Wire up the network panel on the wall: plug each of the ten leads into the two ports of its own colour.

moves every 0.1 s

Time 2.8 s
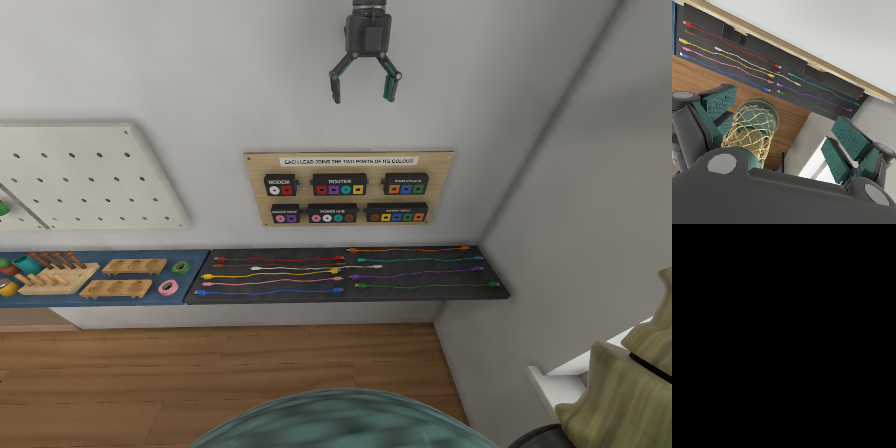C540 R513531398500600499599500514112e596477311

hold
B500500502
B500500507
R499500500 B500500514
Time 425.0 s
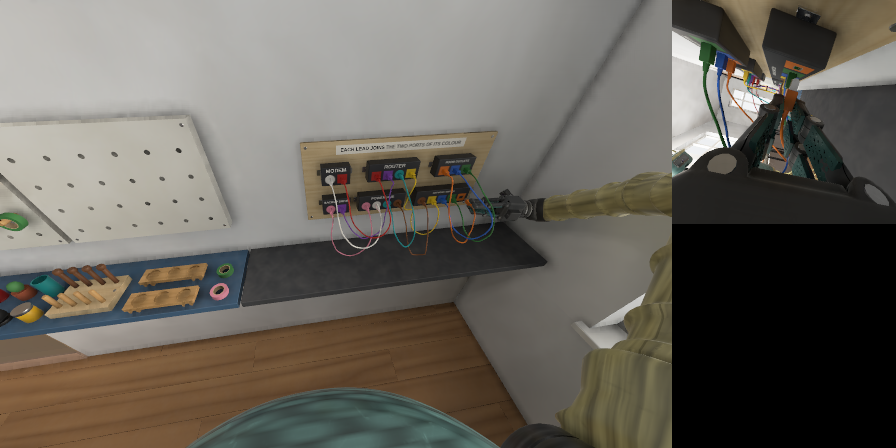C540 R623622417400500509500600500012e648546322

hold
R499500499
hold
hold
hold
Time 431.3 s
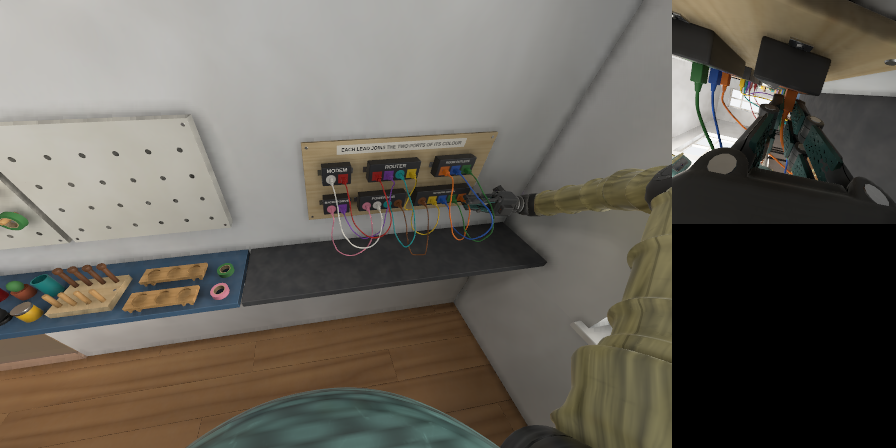C540 R621622424400501508501600500012e645549328

R499499498
hold
hold
hold
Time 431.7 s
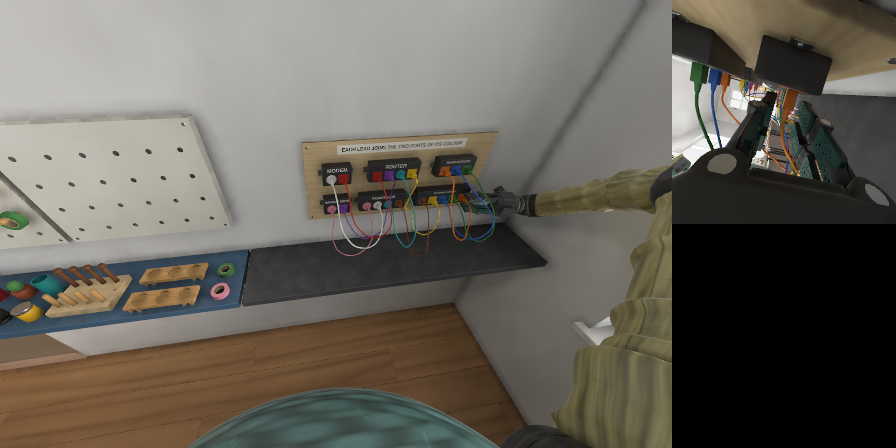C540 R622622423400501509501600500030e646548327

hold
hold
hold
R500499500
hold
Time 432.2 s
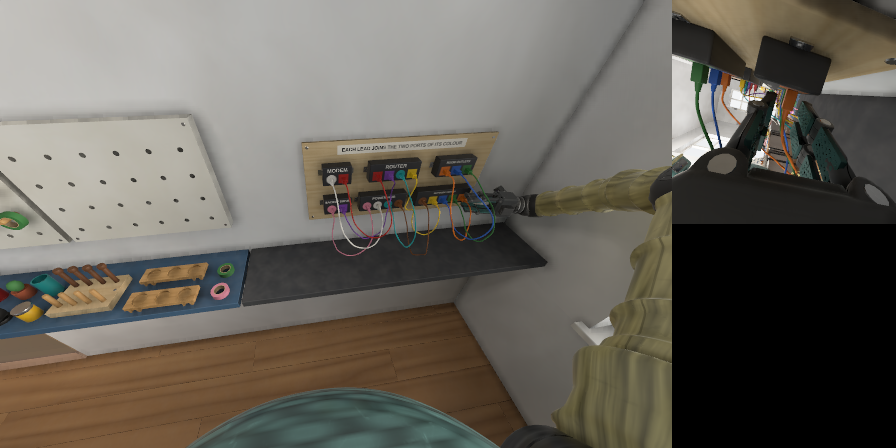C540 R622622423400501509501600500030e646548327

R500499499
hold
hold
R499499500
R503499497
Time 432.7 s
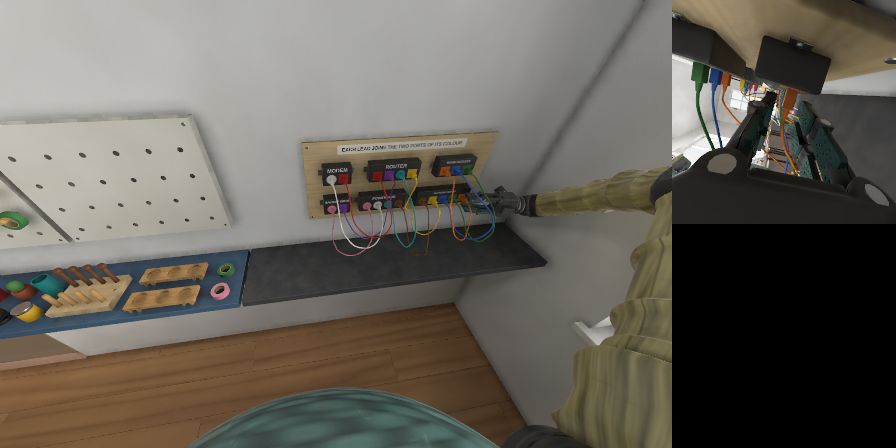C540 R622622423400501509501600500030e646549327

R511498491
R516493485501500497500
R516485482502502493500e509475479
R511478481502503489500e503460478
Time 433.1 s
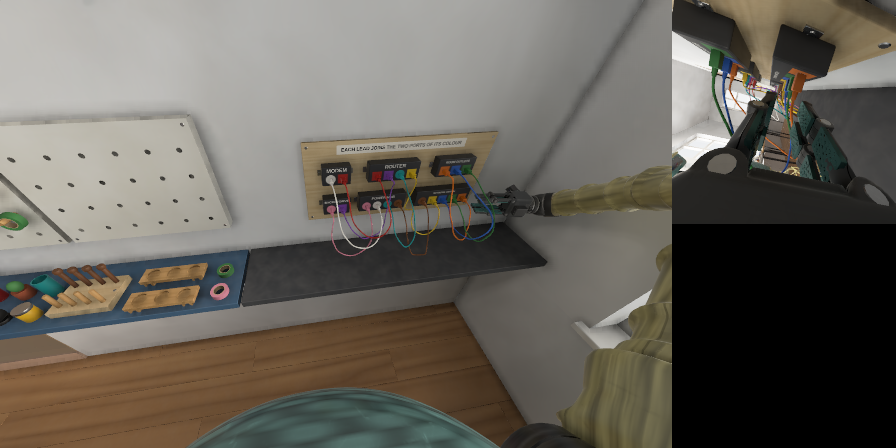C540 R628619418401505511506600501030e649544321

R506474481502503487500e490449485
R502471482502503486500e477443493
R497467482502504485500e469440495
R493462481502504483500e470441488
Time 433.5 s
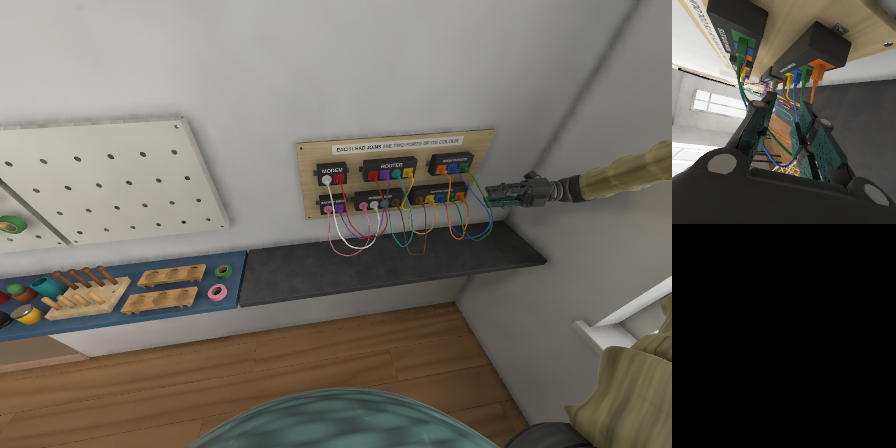C540 R627607408405526519527596503030e635517314

R490462481503504482500e468445486
R487465484503504482500e466452488
R484468487502504482500e467458486
R484468488502504482500e468462484
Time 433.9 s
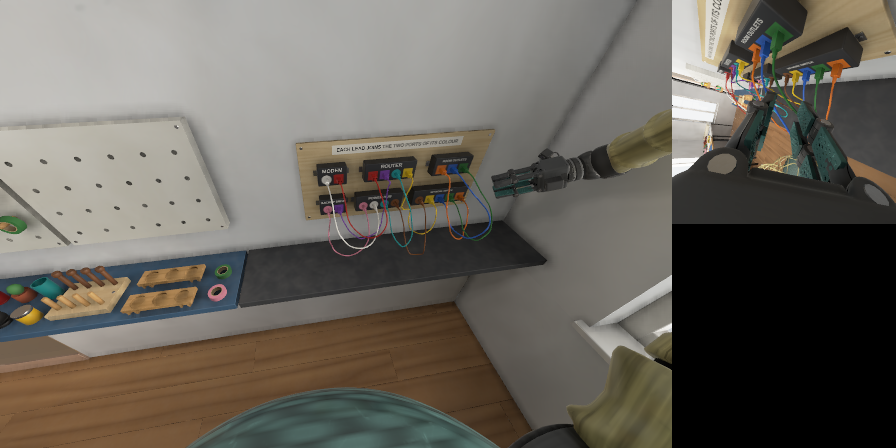C540 R623592402417549527552585504030e619490305

R483467487502504482500e464462482
R480468488502505483500e458462481
R475470491502505484500e452464481
R472472494502504484515e445465481
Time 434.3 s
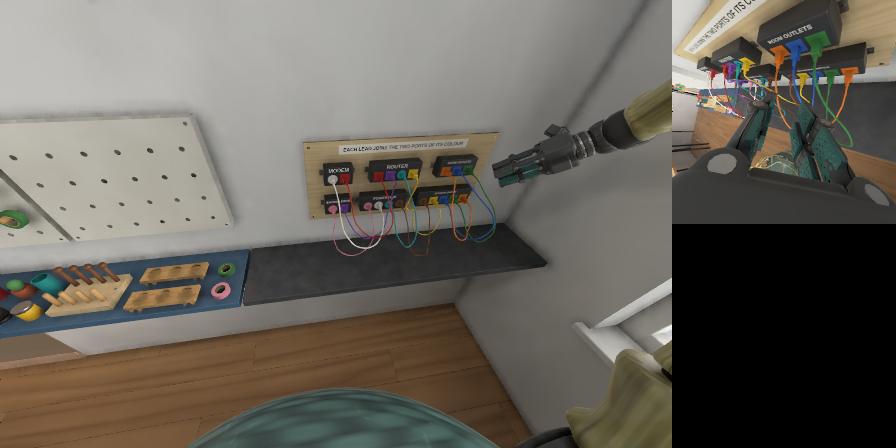C540 R617576398435567535572569503030e604471296

R474477496502504484500e441468482
R474481497502505484529e440474485
R471482498502505483500
R470483498502505482518
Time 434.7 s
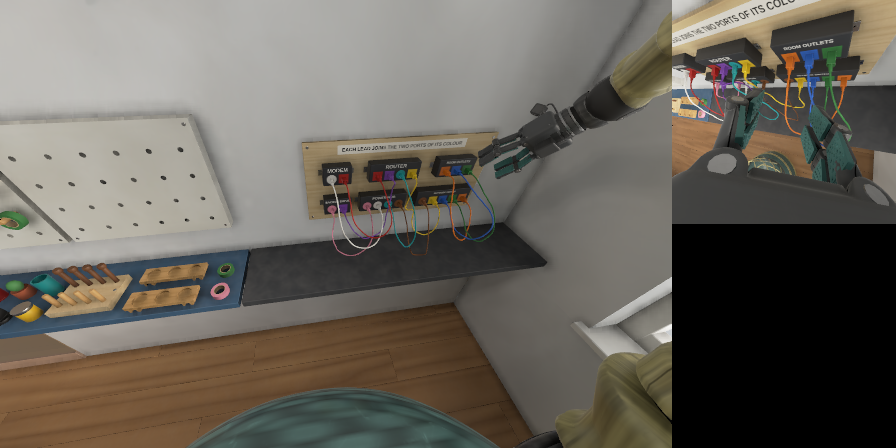C540 R605568397456580541587549499064e577459288

R471483499502505483500
R470484499502505483519
R467483499502505482500e421496489
R465482500502505482500
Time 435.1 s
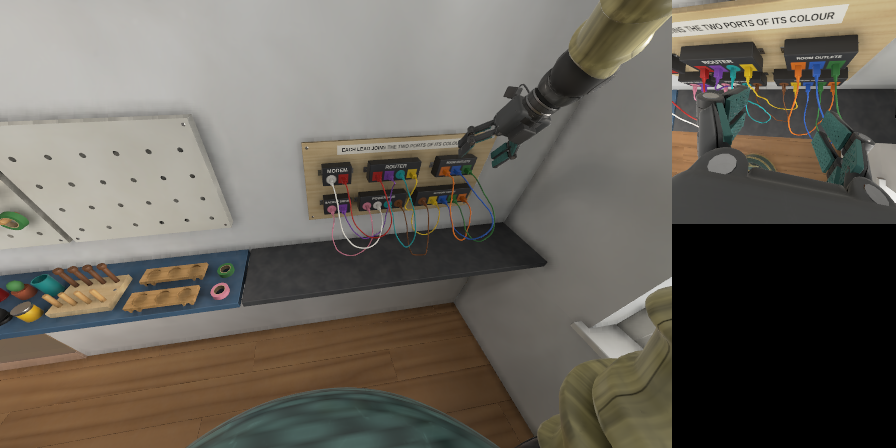C540 R591561396481586547597525493091e546455282

R474488500501503488500e450502489
R490496500e491498489
Re517495490
R501499500500500500515e516495490
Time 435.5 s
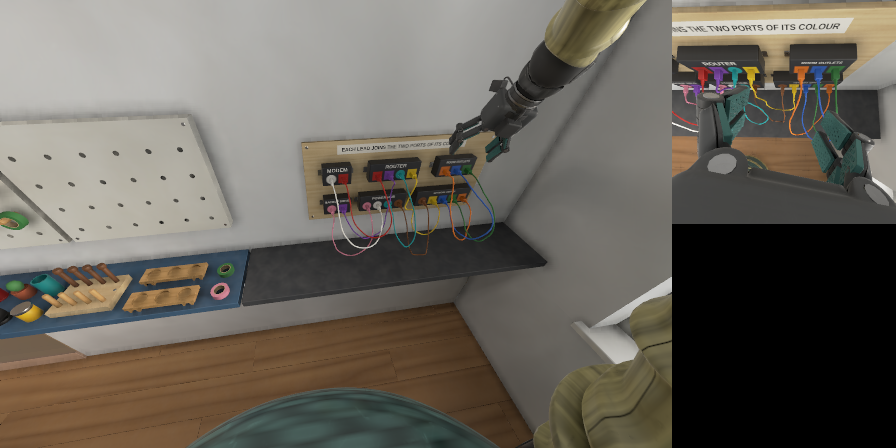C540 R587560396488587547598518492091e535454277

R483492500501502493500e478500489
R469486500502504487500e444506489
R475490500501503490500e461505491
R491496500e497499492
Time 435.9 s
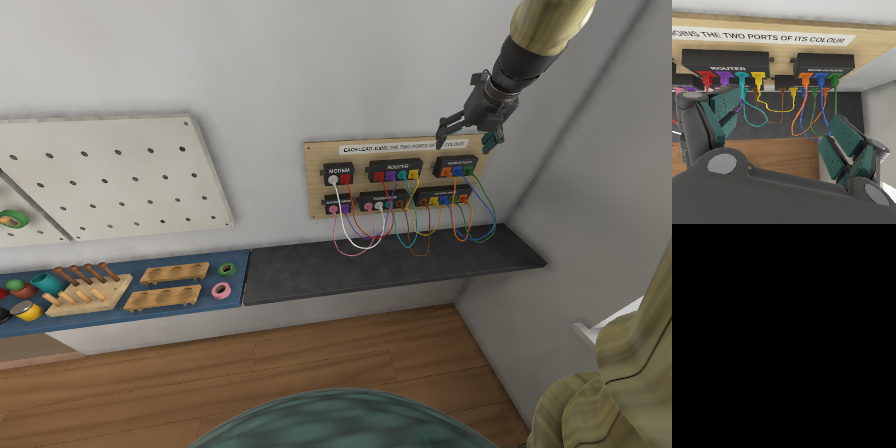C540 R579555396502587549599504488106e525455273

Re518495493
R501500500500500500506e511496493
R487494500501501496500e490500493
R484493500501501494500e482502494
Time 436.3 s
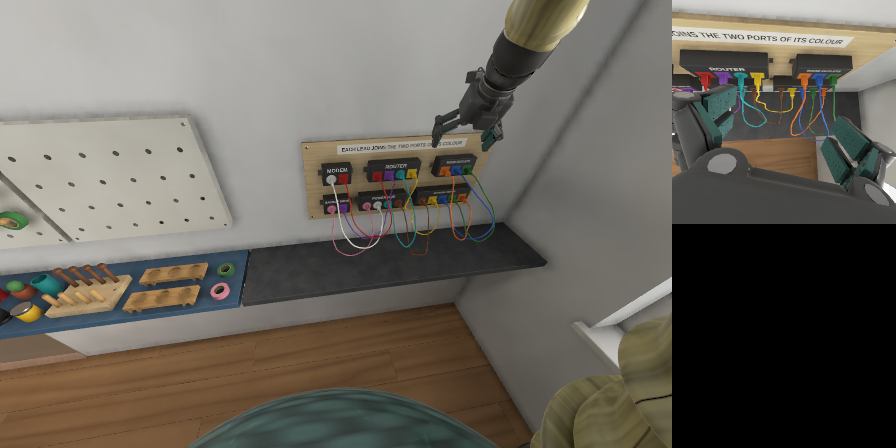C540 R576554396505587550599501487112e525454270

R492496500e489502497
Re498501499
hold
hold
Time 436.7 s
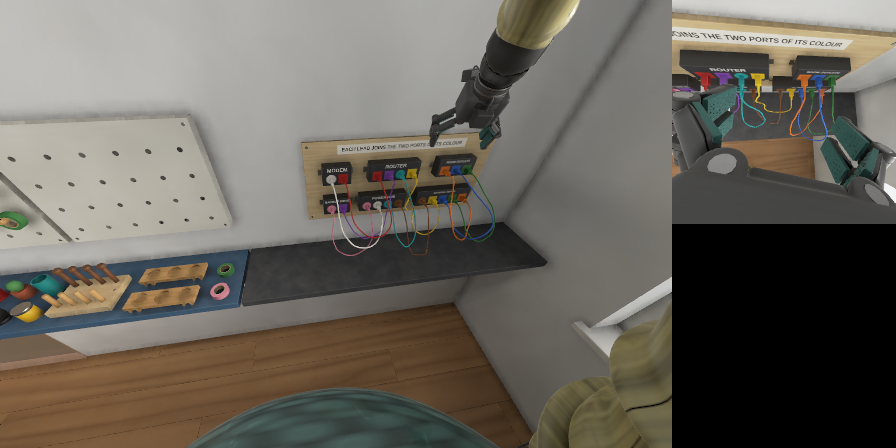C540 R575554396507587550599500487112e522455269

hold
hold
hold
hold
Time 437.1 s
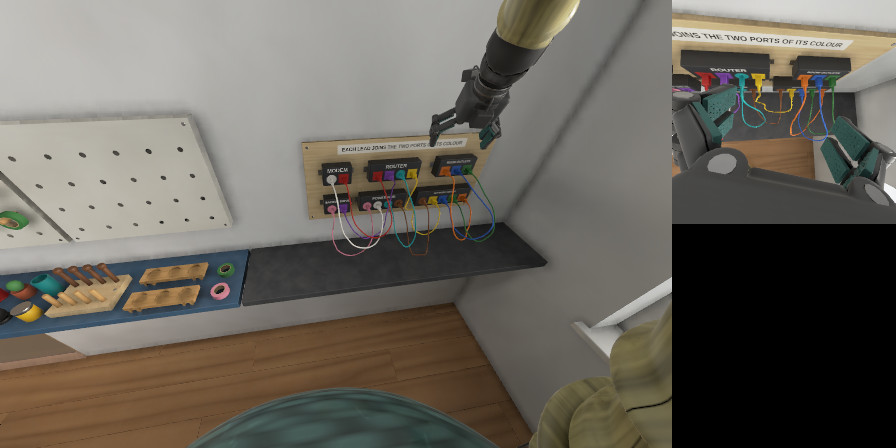C540 R575554396507587550599500487112e522455269

hold
hold
hold
hold
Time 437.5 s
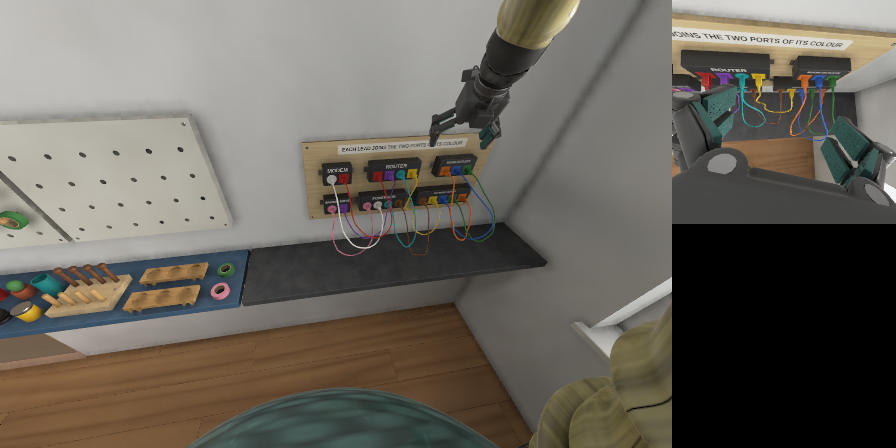C540 R575554396507586550599500487112e522455269

hold
hold
hold
hold
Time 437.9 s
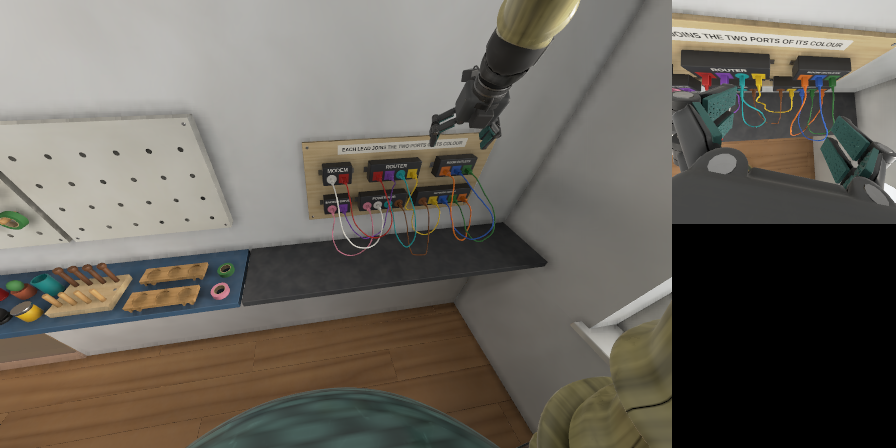C540 R575554396507586550599500487112e523455269

done
